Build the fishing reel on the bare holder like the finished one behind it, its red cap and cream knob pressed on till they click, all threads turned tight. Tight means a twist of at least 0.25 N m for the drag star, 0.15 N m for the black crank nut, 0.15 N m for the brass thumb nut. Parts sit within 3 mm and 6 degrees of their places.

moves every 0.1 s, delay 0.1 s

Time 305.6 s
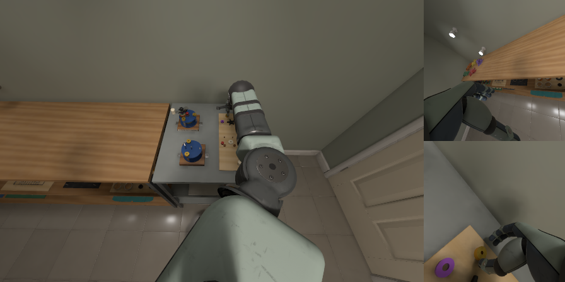C555 R524672430500600501502499600036t512515604i520563605m505564606r492534555e523577351 L364578242500600500582500442080t513510603i518411604m503411605r489410602e408530166 E446555

R499498498
R499498497
hold
hold
R500498499
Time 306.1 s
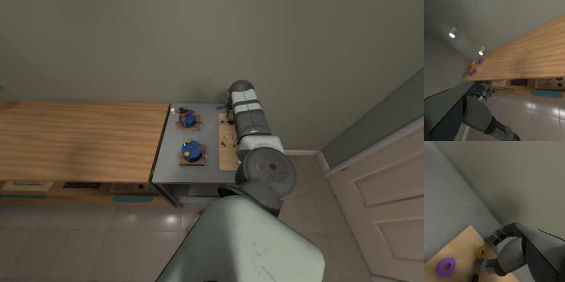C555 R524672429500600501502499600036t512515604i520563605m505564606r492534555e523577351 L364578242500600500581500442080t513510603i518411604m503411605r489410602e408530166 E446555

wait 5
R500501498
R500504498
R500509498
R501512498
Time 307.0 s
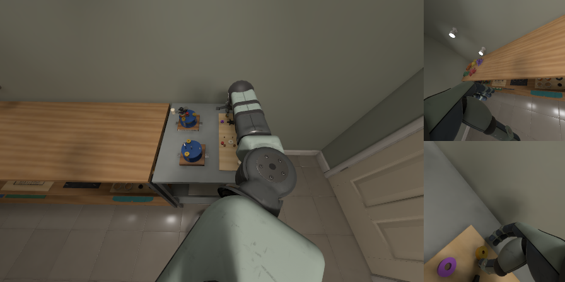C555 R524673429500600501502499600036t512515604i520563605m505564606r492534555e523578351 L364578242500600500581500442080t513510603i518411604m503411605r489410602e408530166 E446555

R501511498
R500508498
hold
R500500499
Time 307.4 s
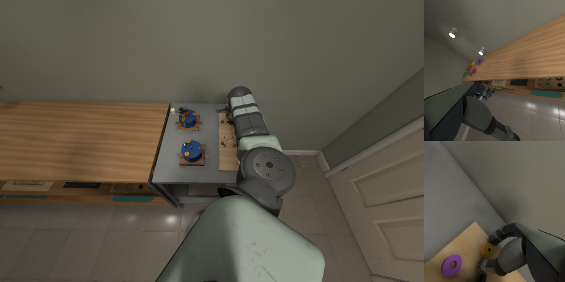C555 R524678429500600501502500600036t512515604i520563605m505564606r492534555e523583351 L364578242500600500581500442080t513510603i518411604m503411605r489410602e408530166 E446555

R500499499500499500500
hold
hold
Rt501502500i500499500m500498500
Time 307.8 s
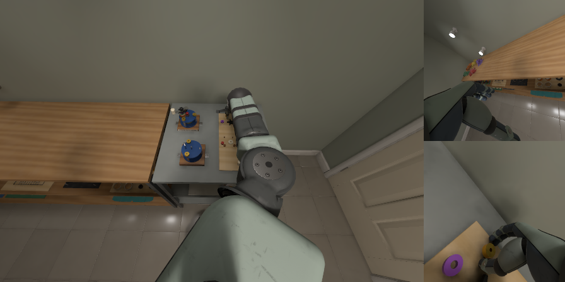C555 R524678429500600500501500600036t512515604i520563605m505564606r492534555e523584351 L364578242500600500581500442080t513510603i518411604m503411605r489410602e408530166 E446555

Rt501505500i500495500m500494500
hold
Rt500505500i500495500m500494500
Rt500504500i500495500m500494500
Rt500504500i500495500m500494500
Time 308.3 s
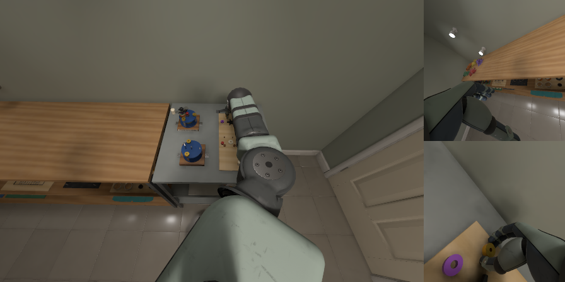C555 R524678429500600500501500600026t513520604i520559605m505558606r492534555e523584351 L364578242500600500581500442080t513510603i518411604m503411605r489410602e408530166 E446555

Rt500504500i500495500m500494500
Rt500499500i500495500m500499499
Rt500501500i500499500m500498499
Rt500507498i499499499m500496498
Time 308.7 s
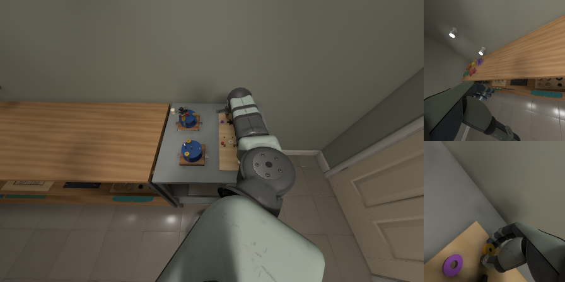C555 R524678429500600500501500600020t513521605i520553606m505553606r492534555e523584351 L364578242500600500581500442080t513510603i518411604m503411605r489410602e408530166 E446555

Rt501511498i499499499m500495499r500500498
Rt500508498m500496499
Ri500497500r500500497
Ri500497499
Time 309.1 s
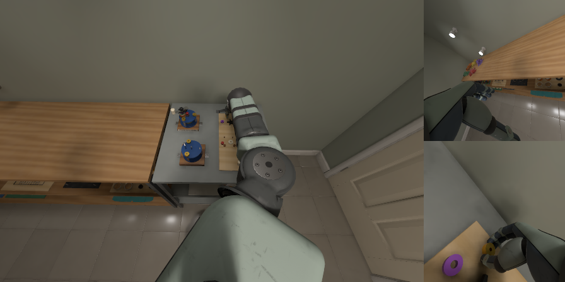C555 R524678429500600500501500600018t513522604i520554605m505553606r492534554e523584351 L364578242500600500581500442080t513510603i518411604m503411605r489410602e408530166 E446555

Rr500500498
Rr500500498
Rr500500498
R501498498t500508498m500495498r500501498
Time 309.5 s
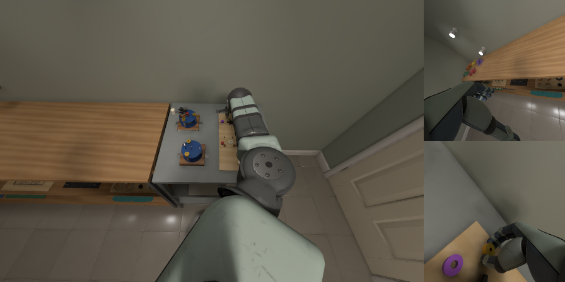C555 R524678429500600500501500600018t513522604i520554605m505553606r492534551e523584351 L364578242500600500581500442080t513510603i518411604m503411605r489410602e408530166 E446555

R501494498
R500489497i499497499r500501499
R496480493r500501499
R492475485500499500500
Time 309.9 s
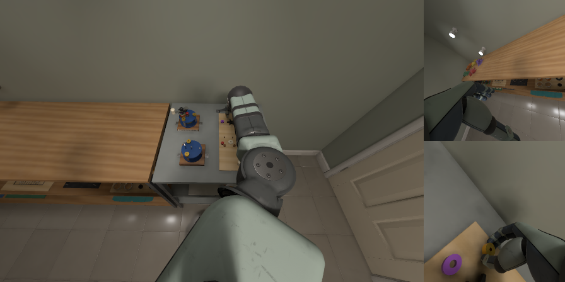C555 R524676429500600500501500600018t513522604i520554605m506553606r492535549e523581351 L364578242500600500581500442080t513510603i518411604m503411605r489410602e408530166 E446555

R485475472500497500500r500501499
R479479461500496500500t500508498
R475482455500496500500i500496499r500500499
R475484453500496500500t500509498
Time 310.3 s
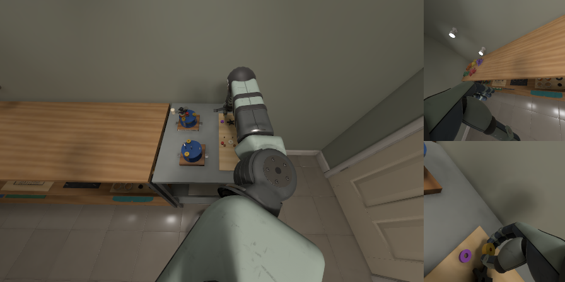C555 R518667419499600501498499600018t513522604i520554605m506553606r492536548e520564350 L364578242500600500582500442080t513510603i518411604m503411605r489410602e408530166 E446555

R475486452500495500500r500500499
R476486452500495500500
R475486453499496500500
R475486453499496500500
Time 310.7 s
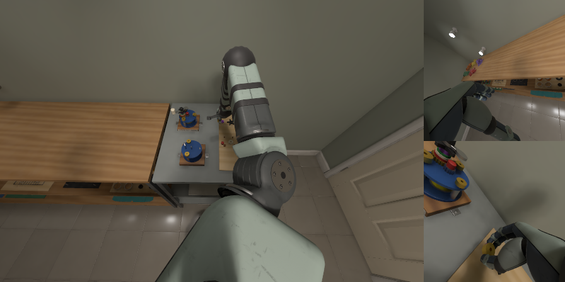C555 R508661400499600502492498600018t513522604i520553605m506553606r492536547e515549347 L364578242500600500582500442080t513510603i518411604m503411605r489410602e408530166 E446555

R474486453499495500500
R475487453500495500500
R475489453500496500500
R475491452500496500500
